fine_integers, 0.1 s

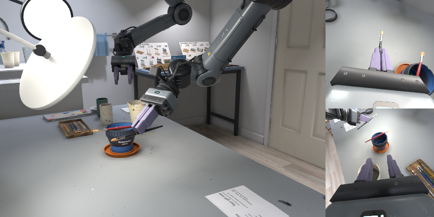R 222 -158 205, 49 66 -57, 80 -60 0, 40. L 387 163 124, 78 3 -62, 3 -100 0, 6. Base. Camera 818 756 355, -64 -73 -24, -75 66 -2
22166,-15795,20527,-22059,-10945,-11557,4048,38733,16265,12425,-28138,-486,-13634,611,0,0,0

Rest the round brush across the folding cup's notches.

22126,-15906,20536,-22075,-10952,-11548,4048,37414,11142,12835,-28552,1066,-13903,0,-4,10,-1
